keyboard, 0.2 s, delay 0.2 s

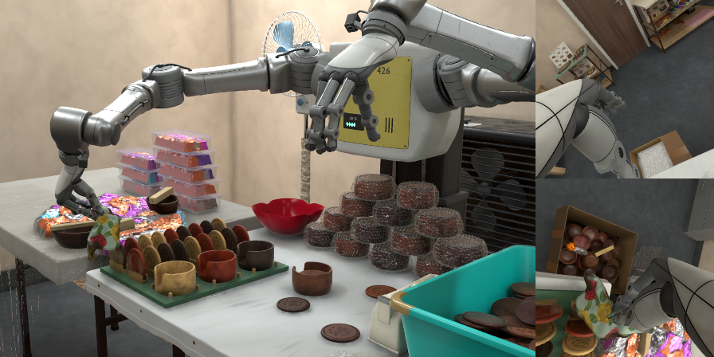R -408 398 1477, 51 73 45, -83 56 4, 0, tips 17 43 135, 26 55 136, 7 53 136, -11 50 131. L 109 135 908, 0 100 0, 70 0 71, 104, tips 9 10 133, 25 -112 135, 6 -113 135, -11 -113 131. Base. Camera 560, 0 21 98, 100 0 0

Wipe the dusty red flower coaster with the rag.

-
